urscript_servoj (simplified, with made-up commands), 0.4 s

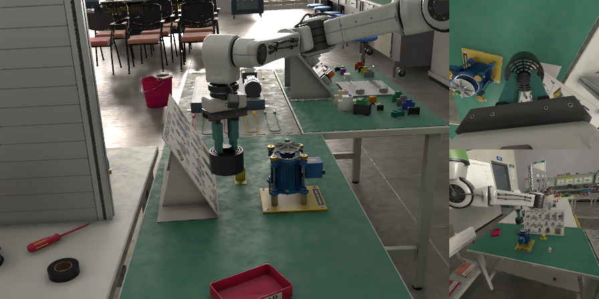R joints 52 75 -92 112 75 -93 126, 834 -27 943, 1 0 -100, 92 40 1, 27. Torso joints 449. Base. Camera 839 1113 1369, 0 -93 -36, -100 2 -5
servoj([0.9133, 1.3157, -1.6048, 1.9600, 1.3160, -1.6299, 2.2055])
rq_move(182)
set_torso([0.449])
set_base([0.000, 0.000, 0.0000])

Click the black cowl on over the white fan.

servoj([1.1490, 1.3627, -1.5760, 2.2394, 1.4066, -1.6976, 2.1323])
rq_move(255)
